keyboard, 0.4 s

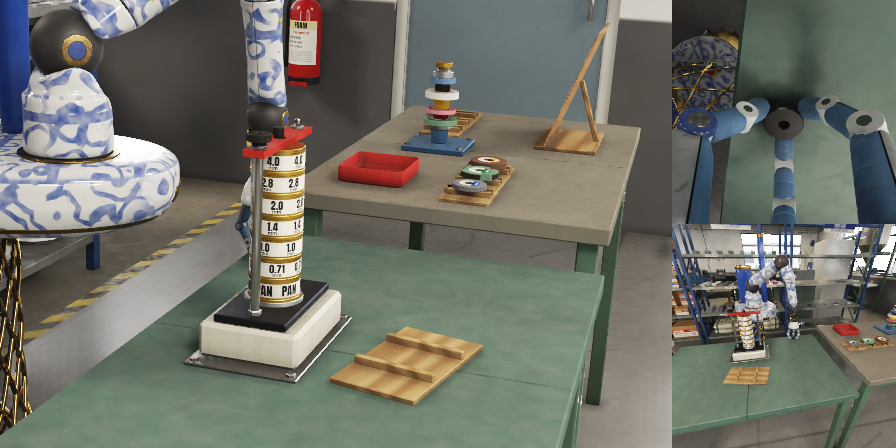R -104 627 1966, 0 100 0, 85 0 -53, 30, tips 0 -22 147, 19 11 147, -21 12 147. Base. Camera 1384, 1 28 96, 100 -4 0

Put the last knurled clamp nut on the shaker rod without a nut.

> r5 x15 thumb 0 1 0 index -1 -1 0 middle 0 0 1
